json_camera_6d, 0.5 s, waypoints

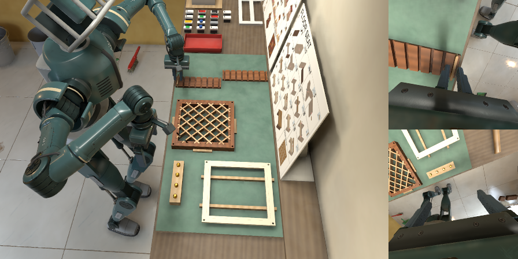R -140 53 1065, 2 62 79, -20 77 -60, 110. L -77 -247 1667, 1 61 80, -100 -5 5, 18. Base. Camera 2057, -2 -62 -79
{"right": {"position": [-0.140, 0.053, 1.065], "rotation": [0.979, 0.145, -0.140, -0.200, 0.775, -0.600], "gripper": 0.110}, "left": {"position": [-0.077, -0.247, 1.667], "rotation": [-0.069, 0.794, -0.604, -0.998, -0.046, 0.053], "gripper": 0.018}, "base": [0.000, 0.000, 0.000]}

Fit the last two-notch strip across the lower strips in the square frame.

{"right": {"position": [-0.140, 0.053, 1.065], "rotation": [0.979, 0.145, -0.140, -0.201, 0.775, -0.599], "gripper": 0.110}, "left": {"position": [-0.077, -0.244, 1.668], "rotation": [-0.069, 0.794, -0.605, -0.998, -0.046, 0.053], "gripper": 0.000}, "base": [0.000, 0.000, 0.000]}
